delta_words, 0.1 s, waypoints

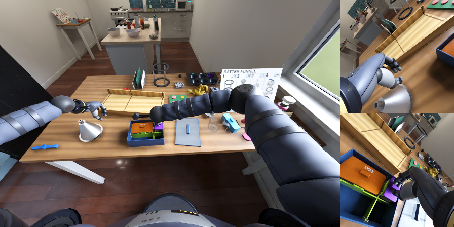R -72 552 412, 0 100 0, -7 0 100, 7, tips 15 35 125, 23 57 125, 6 56 126, -10 43 56, -22 42 51. L -401 515 430, 0 100 0, -14 0 -99, 17, tips 15 -31 124, 24 -62 125, 6 -63 125, -10 -40 66, -22 -39 59. Base. Head 0 49. Camera 640, 0 75 66, 100 0 0

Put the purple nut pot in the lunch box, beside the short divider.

R right 1 down 21 near 1 cw 1 close 7t500518494i499492497m500490496r500499501l500500500 L down 1 near 1 tipaway 0 open 1t500501500i500501500m500501500r500500499l500500500 E499499
